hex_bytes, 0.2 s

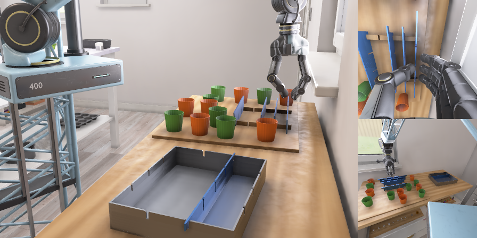R 350 252 1126, 9 100 -3, 95 -9 -30, 8, tips 0 -16 176, 30 15 178, 0 15 178, -30 15 178. Camera 356, 0 29 96, 100 0 0

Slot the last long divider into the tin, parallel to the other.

8087DB8B4800800800F29800800800800800800800800800800800800
